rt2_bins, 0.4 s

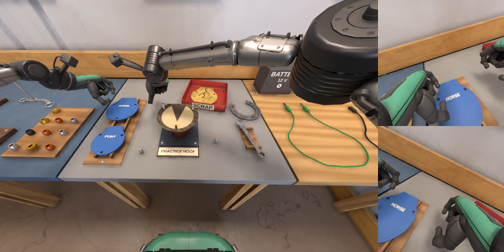R 628 153 65, 4 27 -96, 100 1 5, 20, tips 17 23 106, 17 72 108, 6 43 74, -10 40 67, -21 39 60. L 624 315 65, 7 -41 -91, -100 -2 -6, 21, tips 16 -22 106, 17 -72 108, 6 -44 74, -10 -40 66, -21 -39 59. Base. Head 0 34. Camera 184 0 370, 68 0 -73, 0 -100 0

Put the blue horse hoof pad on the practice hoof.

0 117 162 122 128 136 128 202 128 128 128 128 128 128 128 128 128 128 128 128 128 128 128 116 163 122 128 137 127 200 128 128 128 128 128 128 128 128 128 128 128 128 128 128 128 128 128 128 128 128
